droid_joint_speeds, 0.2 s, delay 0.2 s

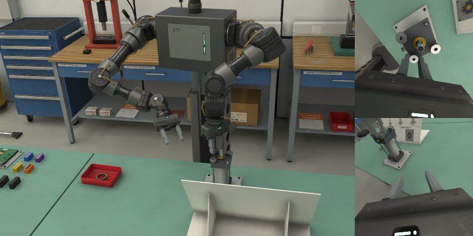R joints 65 18 -124 116 31 -55 -116, 453 53 128, 60 63 -50, 73 -69 0, 58. L joints 105 31 -129 102 -57 7 -141, 523 274 170, 0 0 -100, 87 -49 0, 23. Torso joints 802. Camera 1760 751 1018, -79 -41 -47, -43 90 -6

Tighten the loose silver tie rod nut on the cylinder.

[0.00, 0.00, 0.00, 0.00, 0.01, 0.00, -0.01, 0.47, -0.01, 0.00, 0.01, 0.00, -0.01, 0.00, 0.09, 0.65, 0.000]
